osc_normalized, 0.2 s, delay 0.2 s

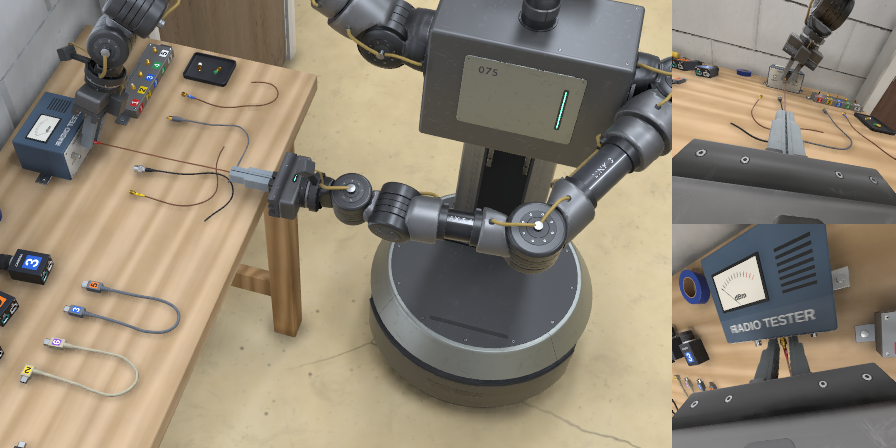R 413 -719 51, 31 -24 -92, -95 -1 -32, 15. L 413 -439 46, 3 -100 -1, -100 -3 -1, 0. Camera 1408 39 1358, -58 -17 -80, -29 96 0

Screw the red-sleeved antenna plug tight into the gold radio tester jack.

[0.005, 0.004, 0.000, 0.001, 0.356, -0.001, 0.73, -0.001, 0.000, 0.000, 0.000, 0.000, 0.000, 0.94]
